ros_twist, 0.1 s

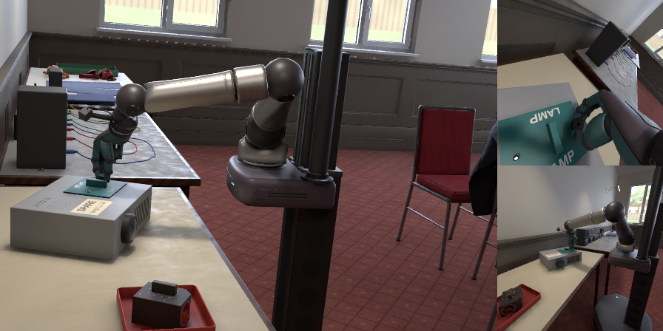R 502 163 118, 2 1 -100, 38 -92 0, 17, tips 13 27 124, 24 59 125, 6 61 125, -10 43 56, -22 42 51. Camera 473 1744 539, -20 -95 -23, -98 19 9

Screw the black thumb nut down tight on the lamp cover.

twist: {linear: {x: 0.011, y: 0.006, z: -0.001}, angular: {x: -0.03, y: 0.08, z: 0.01}}
gripper: {position: 0.002}
thumb: {thumb_x: -0.006, thumb_y: -0.014, thumb_z: 0.005}
index: {index_x: 0.000, index_y: 0.000, index_z: 0.000}
middle: {middle_x: 0.003, middle_y: 0.018, middle_z: 0.016}
ring: {ring_x: 0.000, ring_y: 0.000, ring_z: 0.000}
little: {little_x: 0.000, little_y: 0.000, little_z: 0.000}
